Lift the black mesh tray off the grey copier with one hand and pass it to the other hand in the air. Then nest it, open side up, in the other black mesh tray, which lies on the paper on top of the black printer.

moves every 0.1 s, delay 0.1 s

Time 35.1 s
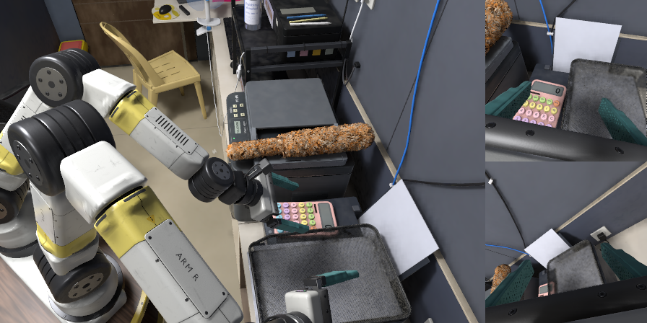C548 R547660307574553542511551415110e438589335 L534693384577561517512512402110e411609403

hold
hold
hold
hold
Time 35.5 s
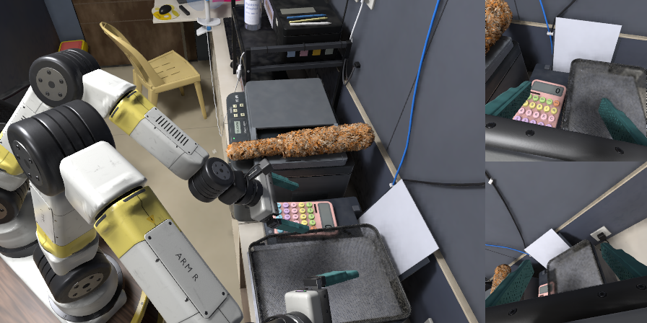C548 R547660307574553542511551415110e438589335 L534693384577561517512512402110e411609403

hold
hold
hold
hold
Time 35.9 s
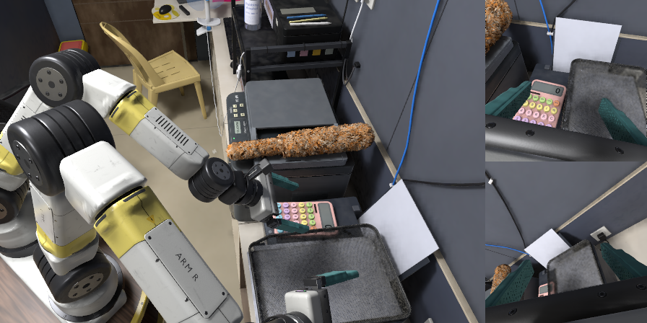C548 R547660307574553542511551415110e438589335 L534693384577561517512512402110e411609403

done
